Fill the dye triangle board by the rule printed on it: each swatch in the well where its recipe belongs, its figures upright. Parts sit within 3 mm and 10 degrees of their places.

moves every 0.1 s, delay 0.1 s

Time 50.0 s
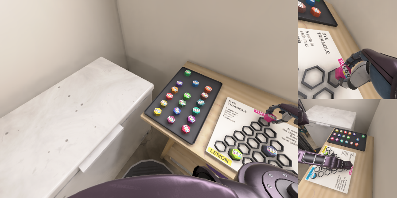C555 R642621305500600500511500599031t512518604i520561605m505562605r492535547l482535543e616545230

hold
hold
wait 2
R498500501
R498500502
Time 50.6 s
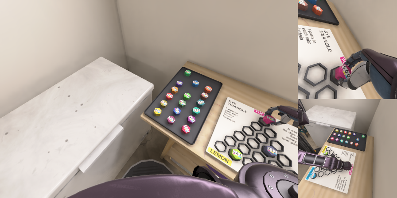C555 R642622305500600500511500599031t512518604i520561605m505562605r492535547l482535543e616545230

hold
hold
hold
R498502500
R498505499
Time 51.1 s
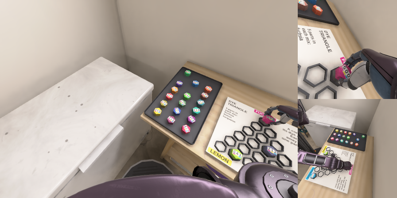C555 R642622305500600500511500599031t512518604i520561605m505562605r492535547l482535543e616545230

R498507500
R499507500
R499507500
R499506500
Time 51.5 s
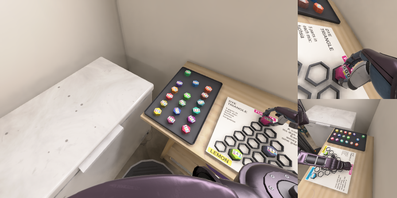C555 R642625305500600500511500599031t512518604i520561605m505562605r492535547l482535543e616546231

R498504500
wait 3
Rt501509498i500495499m500496499r500501500
Rt500503500i500498500m500499500
Rt500499500i500501500m500501500r500499500
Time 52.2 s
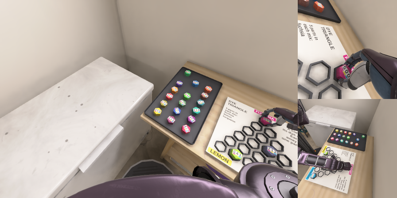C555 R642626305500600500511500599032t512517604i520562606m505562605r492536547l482535543e617546232

R499500501t500497500i500503500m500503500r500499500
Rt500497500i500504500m500504500
hold
Rt500498500m500501500r500500501l500500501
Rl500499503
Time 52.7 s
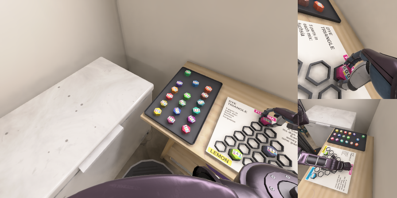C555 R642627305500600500511500599039t512514605i520565606m505566605r492535547l482535543e617547232

R498498500r500499505l501498503
R498490500l500498504
R498481502l500499502
R497473514500501500500t501500500l500500502
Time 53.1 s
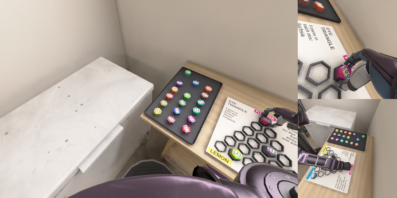C555 R642624305500600500511500599040t512513604i520566606m505566605r492534552l482533547e616545231

R494473527r499500502
R491480544500501500500l500500501
R488489554500501500500l500500501
R486496559500502500500r500500502l500500501
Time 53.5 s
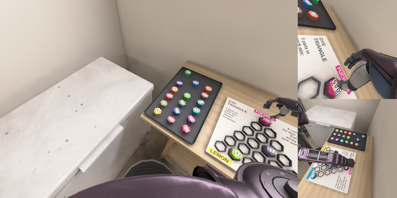C555 R640616317500600500512500599040t513513604i520566606m505565605r491534554l482533548e617546239

R485498559l500500501
R482499558501502499500l500500501
R480499557
R476499555501502499500l501500501
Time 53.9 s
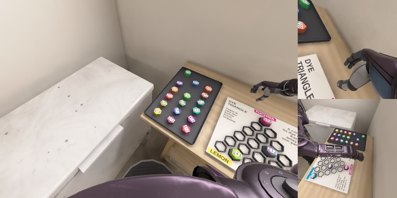C555 R634615340499600500515500599040t513513604i520566606m505565605r492534555l482533549e615556257

R472499554
R467500551500502499500
R463499548
R459499545
